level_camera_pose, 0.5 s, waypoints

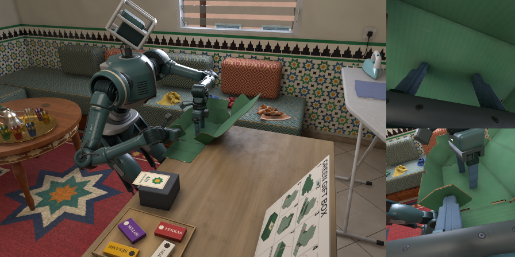R -89 664 1225, 44 34 83, 89 -1 -46, 0. L 20 710 1322, 1 100 0, 31 0 95, 80. Base. Camera 725, -1 47 88, 100 2 0
R478666556544534583589499454000 L505678581501600500531500595080 B500500500

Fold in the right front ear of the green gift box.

R476665548544534583588500453000 L505680581501600501530499595080
